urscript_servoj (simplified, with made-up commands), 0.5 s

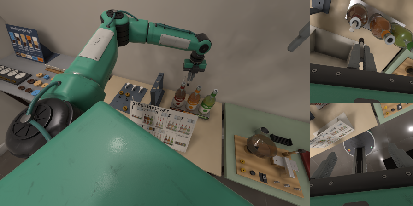R joints 137 33 -103 100 -50 97 -115, 486 -126 710, 0 0 -100, 0 -100 0, 110. L joints 97 31 -106 86 98 -78 83, 658 162 364, -1 -1 -100, 51 -86 1, 8. Torso joints 770. Base. Head 35 54. Camera 116 42 831, 47 33 -82, 57 -82 0
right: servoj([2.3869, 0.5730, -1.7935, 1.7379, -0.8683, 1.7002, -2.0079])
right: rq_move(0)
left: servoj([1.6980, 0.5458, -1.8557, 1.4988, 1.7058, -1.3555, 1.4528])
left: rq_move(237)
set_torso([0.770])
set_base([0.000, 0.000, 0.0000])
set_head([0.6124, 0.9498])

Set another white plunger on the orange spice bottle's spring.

right: servoj([2.3875, 0.5727, -1.7929, 1.7391, -0.8674, 1.6995, -2.0063])
left: servoj([1.6843, 0.3426, -1.8193, 1.2094, 1.7508, -1.4020, 1.3682])
left: rq_move(255)
set_base([0.000, 0.000, 0.0002])
